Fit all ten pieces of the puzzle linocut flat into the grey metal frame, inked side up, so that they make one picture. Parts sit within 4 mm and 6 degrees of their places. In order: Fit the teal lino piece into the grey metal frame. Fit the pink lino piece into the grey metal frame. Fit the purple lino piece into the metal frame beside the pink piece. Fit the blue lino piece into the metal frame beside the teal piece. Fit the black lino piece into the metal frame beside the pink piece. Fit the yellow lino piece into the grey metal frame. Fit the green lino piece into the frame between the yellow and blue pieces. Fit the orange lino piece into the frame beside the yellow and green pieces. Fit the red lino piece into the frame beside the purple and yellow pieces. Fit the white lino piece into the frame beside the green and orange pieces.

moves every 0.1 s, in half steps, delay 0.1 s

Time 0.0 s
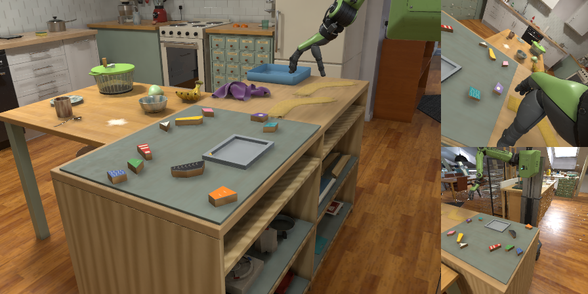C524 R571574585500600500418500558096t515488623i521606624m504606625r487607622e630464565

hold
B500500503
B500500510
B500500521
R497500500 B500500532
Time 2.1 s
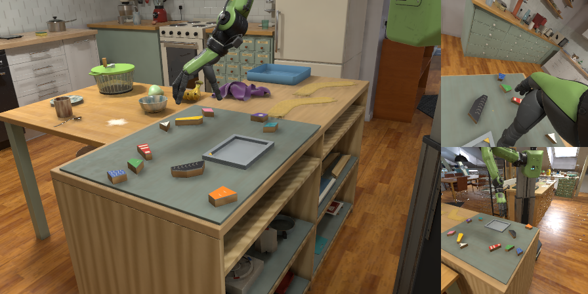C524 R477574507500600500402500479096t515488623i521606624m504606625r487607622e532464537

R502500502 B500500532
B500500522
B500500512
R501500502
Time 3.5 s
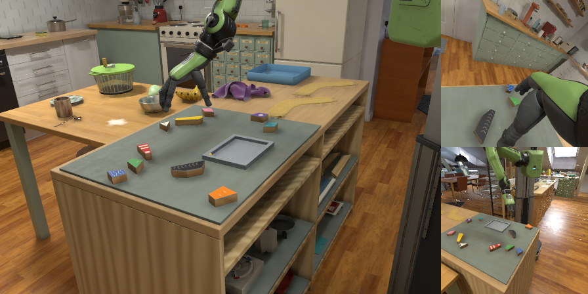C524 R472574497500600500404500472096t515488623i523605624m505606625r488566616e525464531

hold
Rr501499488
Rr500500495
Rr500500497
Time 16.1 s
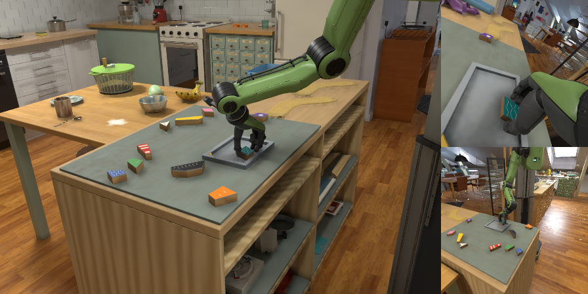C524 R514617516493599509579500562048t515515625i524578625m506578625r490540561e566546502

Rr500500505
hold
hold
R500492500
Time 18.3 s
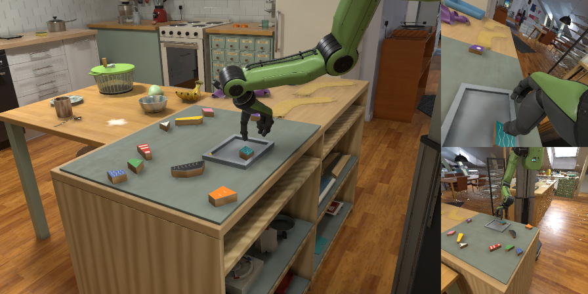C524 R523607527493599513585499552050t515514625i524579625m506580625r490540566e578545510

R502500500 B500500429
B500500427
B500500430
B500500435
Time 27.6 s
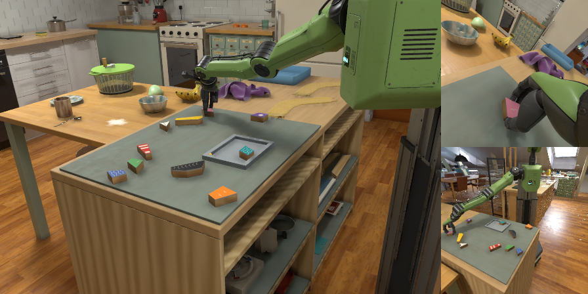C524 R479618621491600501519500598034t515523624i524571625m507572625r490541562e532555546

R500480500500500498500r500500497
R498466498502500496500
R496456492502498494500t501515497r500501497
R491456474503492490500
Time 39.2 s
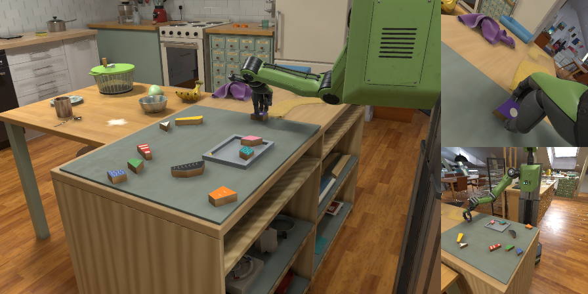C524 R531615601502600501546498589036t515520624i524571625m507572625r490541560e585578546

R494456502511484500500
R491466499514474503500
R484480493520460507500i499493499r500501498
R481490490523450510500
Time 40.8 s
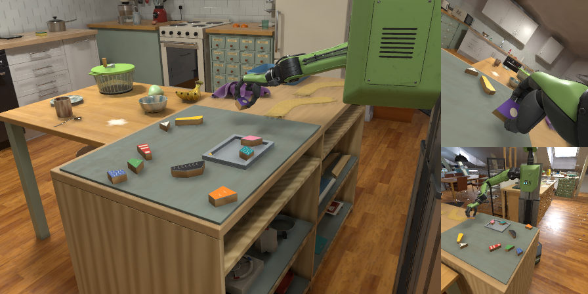C524 R514598585463590523423457547036t515520624i523572625m507572625r490542556e621540563

R482480462507440491500
R484478461506440489500
R489476461506440487500
R492474460503440486500
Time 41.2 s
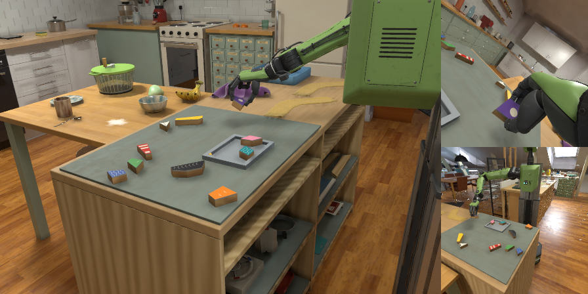C524 R510594576463592510408462505036t515520624i523572625m507572625r490542556e613521569

R496470458503440486500
R498466458502440484500
R502464458503440481500
R507462458503442481500
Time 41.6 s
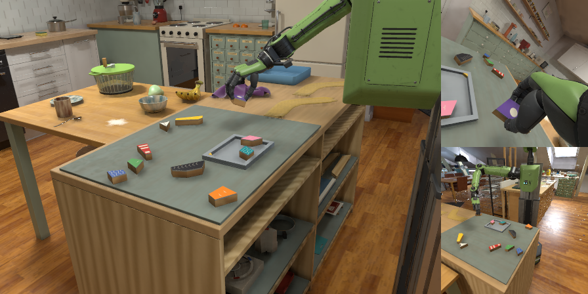C524 R510588566472596498411473462036t515520624i523572625m507572625r490542556e599502570

R509460458503442480500
R513458458503442480500
R514460460501446480500
R512464465501454480500
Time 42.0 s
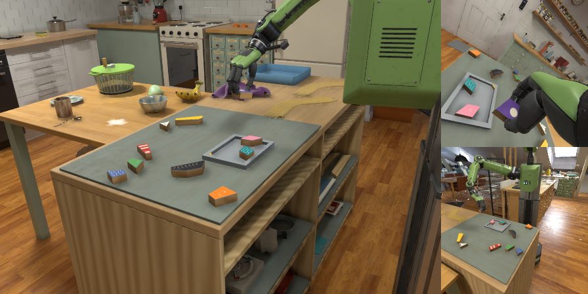C524 R513579557489599491433486427036t515520624i523572625m507572625r490542556e583488566

R509472475500466485500
R507482484500478489500
R506490493
R504496499499498498500
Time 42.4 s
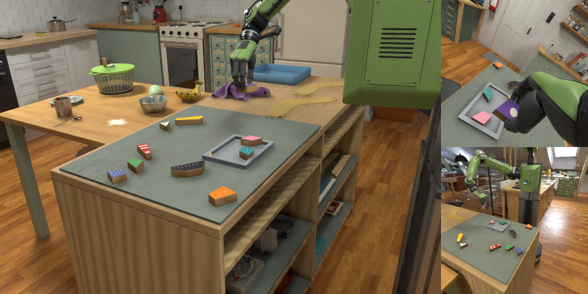C524 R515574552501600491450493414036t515520624i523572625m507572625r490542556e575482563

hold
R500500500
B500500501
B500500509
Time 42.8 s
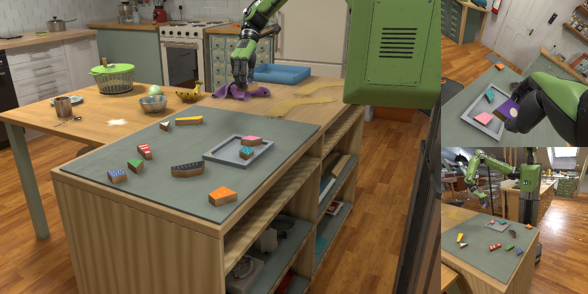C524 R515574552501600491450493413036t515520624i523572625m507572625r490542556e575482563

B500500522
B500500529
R497500497 B500500523
hold
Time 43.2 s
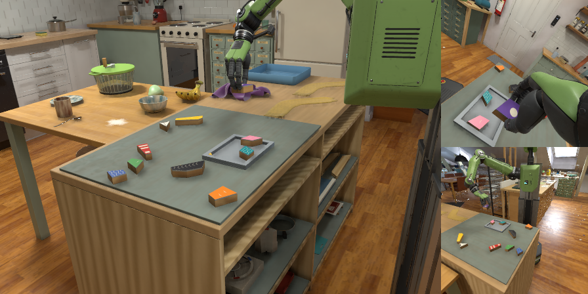C524 R508574547502600491456493411036t515520624i523572625m507572625r490542556e567482561

hold
hold
R500502500 B500500500
R497512499e500512500
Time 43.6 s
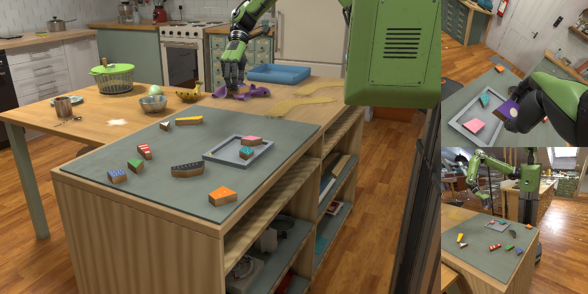C524 R507574547502600491456493410036t515520624i523572625m507572625r490542556e566482561

R499526498e500528500
R500540500e500538500
R500550500e498544501
R500556500e498548501
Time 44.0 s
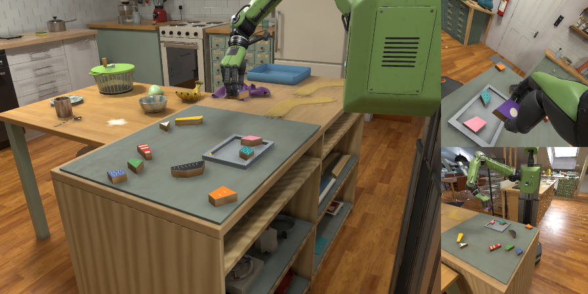C524 R507581546502600491456493410036t515520624i523572625m507572625r490542556e566490561

R497550499e498546501
R497544499e500544500
R498542501e500542500
R498546501e500544500
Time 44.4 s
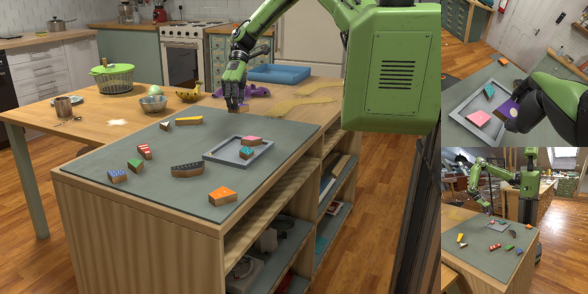C524 R507592546502600491456493410036t515520624i523572625m507572625r490542556e566500561

R497544499e500544500
R497544499e500544500
R497542499e500542500
R500534500e502540499
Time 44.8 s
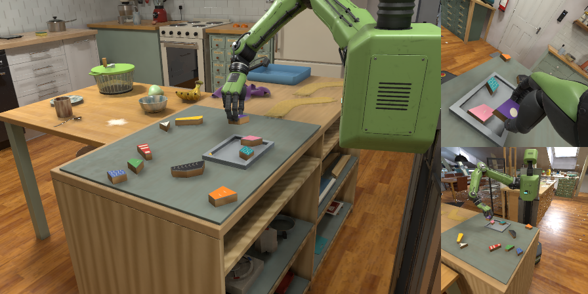C524 R507602546502600491456493410036t515520624i523572625m507572625r490542556e566510561

R500520500t502516497i500493499m499492498r500501500e502526499
hold
hold
R500510500502500499500
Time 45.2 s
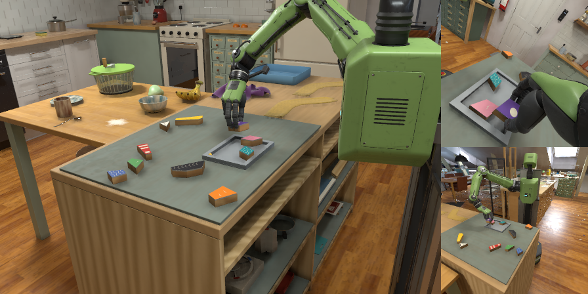C524 R507605546502600491457493410036t515520624i524572626m506572625r490543556e566513561

R500520500504500501500
R500526500504500501500
R500524500504500501500
R499522498505500503500
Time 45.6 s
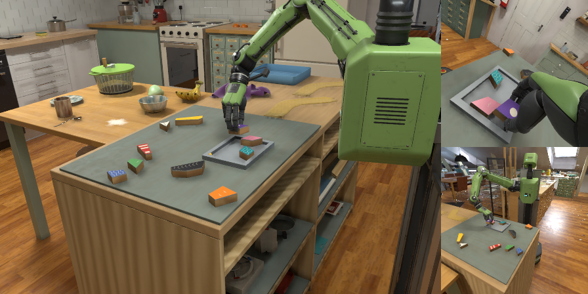C524 R507610547502600494456495410036t515520624i524572626m506572625r490543556e565514561

R501522496505500503500
R501522497505500503500
R501522497505500503500
R501518497505500503500
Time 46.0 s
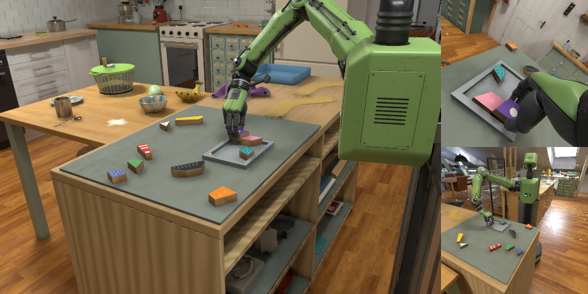C524 R507614546500600498457498410036t515520624i524572626m506572625r490543556e564515561

R501514497
hold
hold
hold
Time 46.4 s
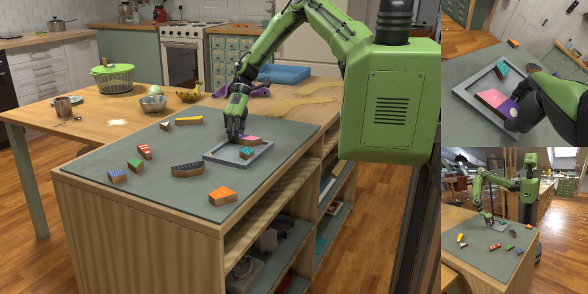C524 R508617546499600500457499410036t515520624i524572626m506572625r490543556e563516562

R498502501500500500500
Rt501512498i499494499m500495499
Rt500504500i500498500m500498500
Rt500499500i500501500m500501500
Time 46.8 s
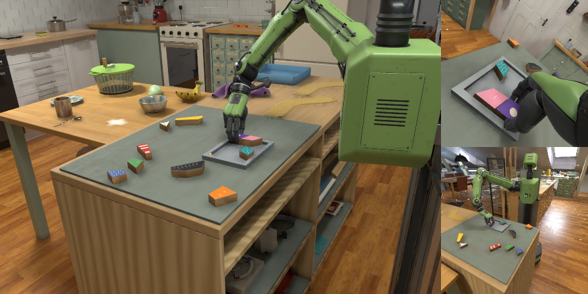C524 R507617546499600500457499410039t516519625i524573626m506573626r490543556e563516561

Rt500498500i500502500m500502500
Rt500497500i500503500m500503500
Rt500496500i500504500m500504500
Rt499491500i500508500m500508500r500498504
Rt499490500r500499505
Rt499491500r500499505
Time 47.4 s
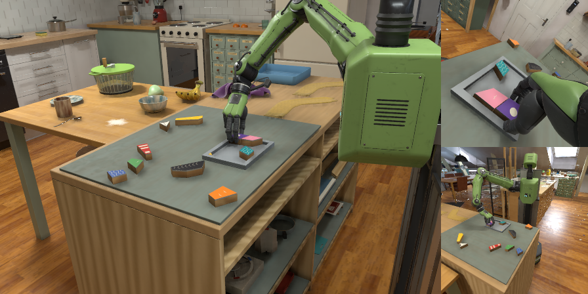C524 R507617546499600500456499410051t515514625i524580626m506579626r490542558e563516561

R500500500501500502500t500498500r500499506
Rt500502500
Rt500504500r500499504
hold
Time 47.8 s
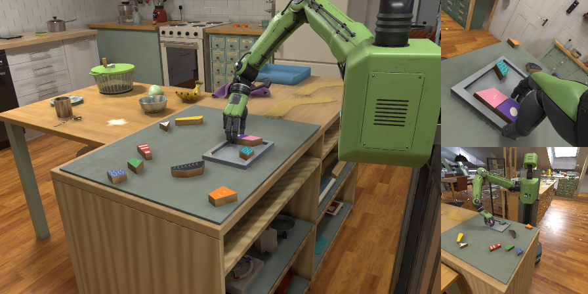C524 R507617546498600500457499410057t515510625i524582626m506582626r490541565e564517561

hold
hold
R502490499497500499500
R500482500495500497500
R500478500495500497500
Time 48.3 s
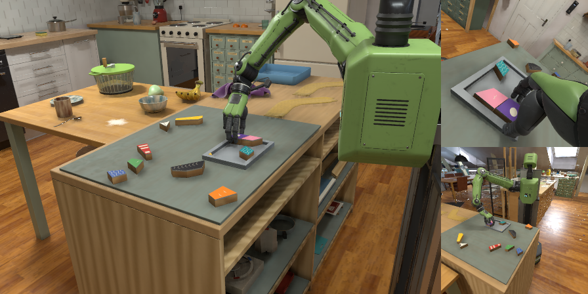C524 R507616546499600498457498410055t515512625i524582626m506582626r490540566e564516561

R502474499493498498500i500499500m500499500
R510458492487492498500t500501500
R522444484479484499500
R541434472469472502500
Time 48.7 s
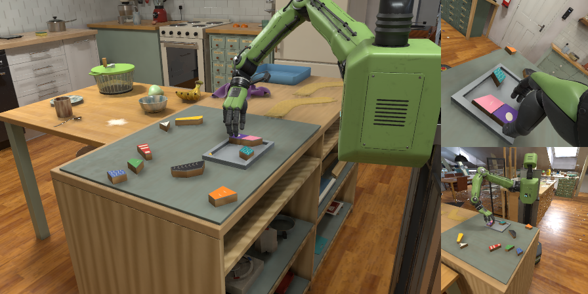C524 R509608545501599490461491409054t515512625i524581626m506581626r490540566e567515562

R560430464461462504500
R569426461458456507500
R575426459458454507500
R574432463458456507500
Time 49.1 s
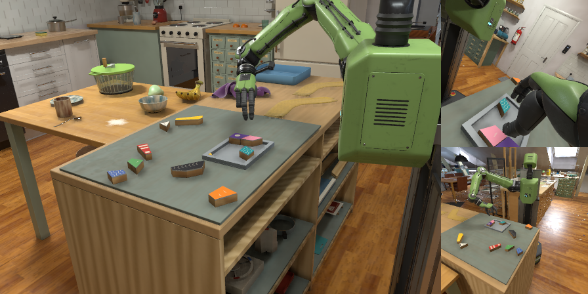C524 R521592536503593463488464408054t515512625i524581626m506581626r490540566e576516564

R570440469463460508500
R552456479473468507500
R536472486482480504500
R518486492490490501500
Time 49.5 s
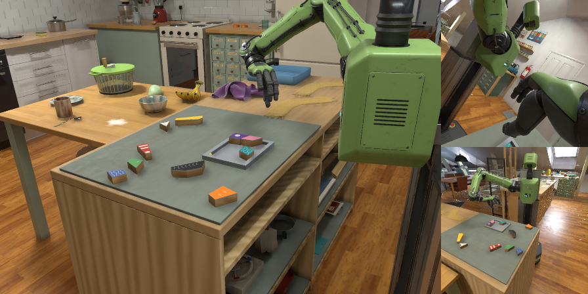C524 R534580530510582444514443419053t515512625i524581626m506581626r490540566e581517565

hold
hold
hold
B500500502
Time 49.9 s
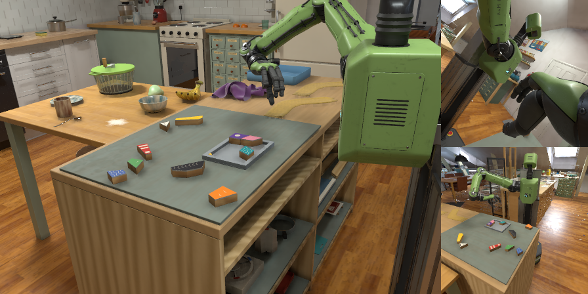C524 R535579529511581442517441421053t515512625i524581626m506581626r490540566e581517565

B500500506
B500500513
B500500519
B500500526
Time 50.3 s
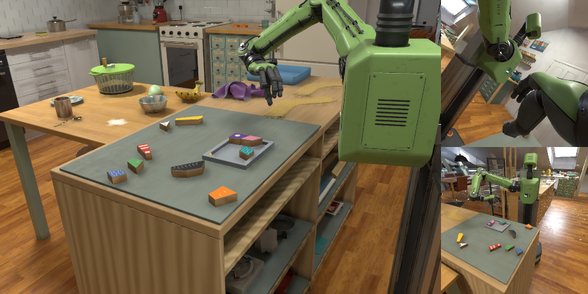C524 R533579527513581443519441422053t515512625i524581626m506581626r490540566e577517565

B500500532
B500500538
B500500543
B500500549
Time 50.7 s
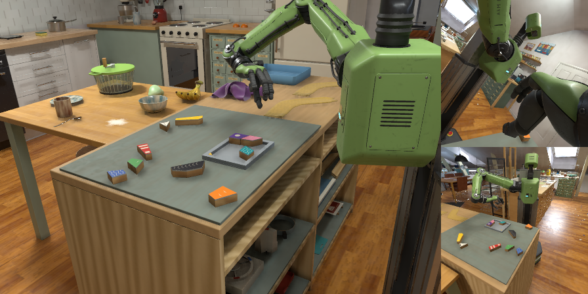C524 R523579520520581444528441424053t515512625i524581626m506581626r490540566e563517562

B500500554
B500500559
B500500563
B500500568
